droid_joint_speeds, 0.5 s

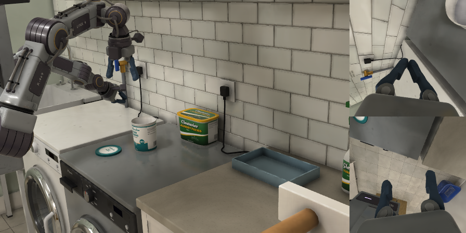R joints 152 -7 33 60 71 -84 105, 413 -94 404, 3 10 -99, 59 -80 -7, 72. L joints 121 21 6 69 11 4 79, 631 383 190, 78 23 -59, -56 -17 -81, 0. Torso joints 516. Base. Camera -147 -1274 678, 50 81 -30, 84 -54 -6

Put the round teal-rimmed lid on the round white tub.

[0.00, 0.00, 0.00, 0.00, 0.00, 0.00, 0.00, 0.00, 0.13, 0.24, -0.21, 0.46, -0.66, 0.09, -0.62, 0.58, 0.000, 0.000, 0.000, 0.000]
